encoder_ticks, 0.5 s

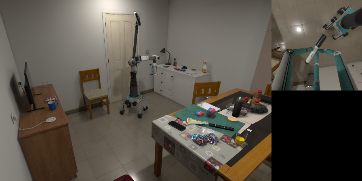R joints 129 49 -112 109 -70 86 131, 474 -168 965, 0 0 -100, -26 97 0, 9, tips 0 -21 199, 5 3 199, -6 3 199. Torso joints 253. Base. Camera 1212 -2740 1718, -36 85 -37, 92 39 -1
3514,2600,771,3288,1248,3026,3533,9,0,-21,199,5,3,199,-6,3,199,253,0,0,2048

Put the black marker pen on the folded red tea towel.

3514,2611,769,3290,1246,3027,3525,0,0,-8,196,-3,-8,194,-1,-6,196,253,8,-14,2026
